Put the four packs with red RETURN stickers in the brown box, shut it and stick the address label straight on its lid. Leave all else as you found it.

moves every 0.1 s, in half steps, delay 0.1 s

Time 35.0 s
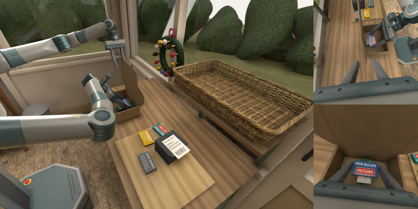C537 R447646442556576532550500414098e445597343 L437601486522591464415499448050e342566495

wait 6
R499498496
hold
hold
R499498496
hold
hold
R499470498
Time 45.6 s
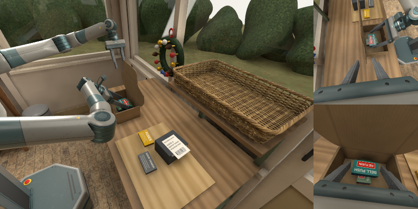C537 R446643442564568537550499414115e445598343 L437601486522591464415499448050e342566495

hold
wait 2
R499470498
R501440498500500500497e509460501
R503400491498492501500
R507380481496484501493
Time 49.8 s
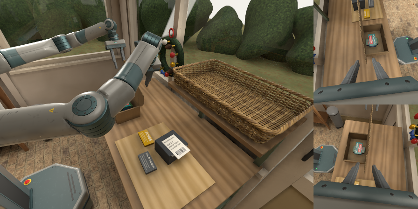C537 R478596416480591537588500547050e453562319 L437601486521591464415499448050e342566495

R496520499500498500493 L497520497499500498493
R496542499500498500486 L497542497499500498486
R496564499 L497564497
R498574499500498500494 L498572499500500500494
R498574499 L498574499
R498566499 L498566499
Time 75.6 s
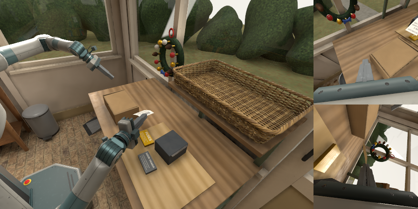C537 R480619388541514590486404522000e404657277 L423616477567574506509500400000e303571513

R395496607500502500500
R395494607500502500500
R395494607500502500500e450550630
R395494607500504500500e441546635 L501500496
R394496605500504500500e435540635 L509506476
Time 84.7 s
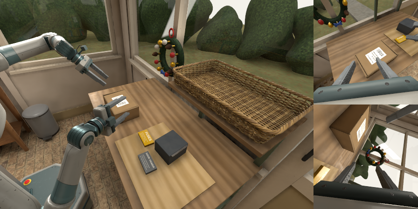C537 R460611394544514589486403522080e399662283 L420609451566574507511500401080e318566508

done
